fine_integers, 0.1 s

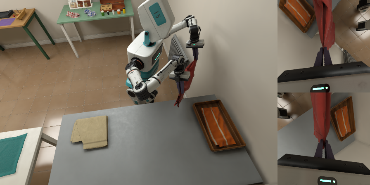R 438 -211 331, 34 -14 -93, 94 -3 35, 9. L 434 187 332, 34 0 -94, -94 3 -34, 5. Base. Camera 474 -842 1143, -31 49 -82, 87 49 -4
43792,-21094,33138,20284,19172,2229,873,43379,18743,33183,-19968,20581,-3501,510,0,0,0

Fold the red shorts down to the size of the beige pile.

43784,-21208,33142,20280,19174,2239,450,43471,18618,33193,-19973,20570,-3477,655,-594,-20,8
